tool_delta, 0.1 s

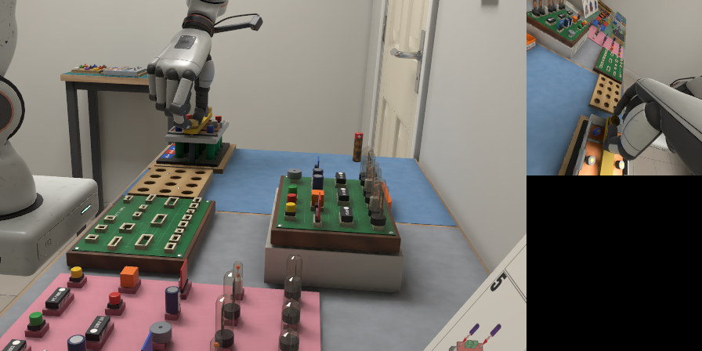R -136 251 1080, 0 100 1, -31 1 -95, 13, tips 24 42 154, 24 91 156, 9 62 104, -14 57 93, -31 57 82. Base. Camera 338, 1 31 95, 100 -4 0

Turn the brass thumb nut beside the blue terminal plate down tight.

R500501499499501448499t499501500i500500500m500500500r500500500l501499501 B500500500
